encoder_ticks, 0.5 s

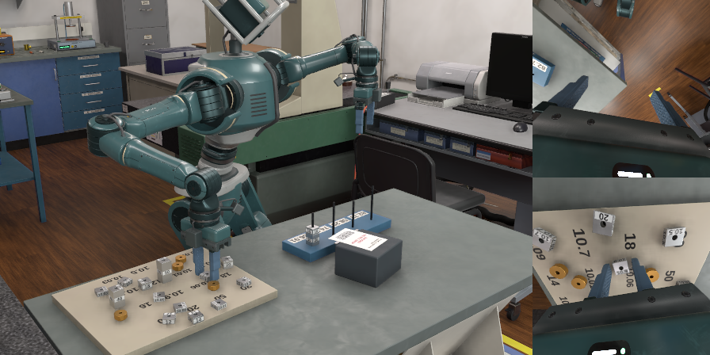R joints 101 113 -114 104 -98 78 -81, 237 -578 33, -1 -1 -100, 96 -28 0, 36. L joints 107 48 -94 118 -75 93 -109, 381 169 209, 0 0 -100, 0 100 0, 110. Torso joints 408. Base. Camera 879 -1665 678, -39 86 -32, 91 41 -1
3198,3333,755,3235,932,2940,1128,36,3270,2591,983,3395,1191,3102,805,110,408,0,0,2048

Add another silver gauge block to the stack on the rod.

3198,3332,753,3233,932,2938,1127,19,3270,2590,983,3395,1191,3102,805,110,408,0,0,2048
